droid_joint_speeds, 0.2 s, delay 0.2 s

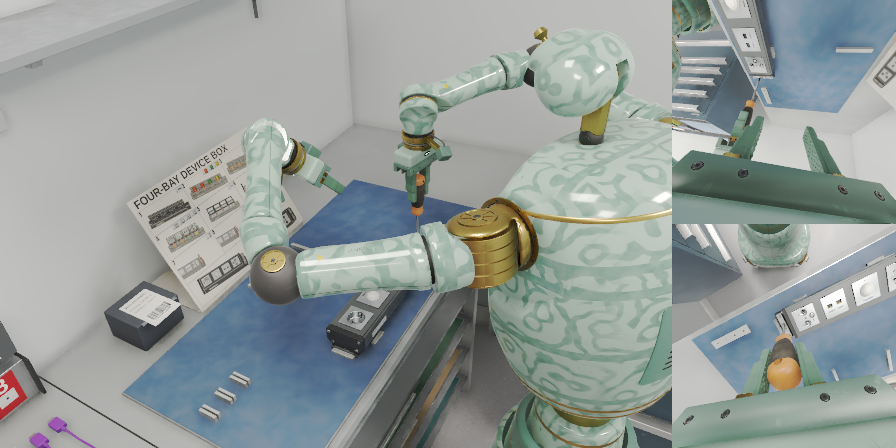R joints 119 1 -100 86 -101 99 -141, 448 62 216, 0 0 -100, -22 98 0, 33. L joints 87 63 -58 97 147 -97 -16, 512 255 285, 12 -67 -73, 98 17 0, 55. Torso joints 280. Base. Camera -416 778 904, 72 -41 -56, -54 -84 -8

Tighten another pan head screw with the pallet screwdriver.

[-0.08, -0.01, 0.10, 0.01, -0.17, 0.13, 2.09, 1.00, 0.00, 0.01, 0.00, 0.02, 0.00, 0.01, 0.00, 0.50, 0.001, 0.000, 0.000, 0.00]
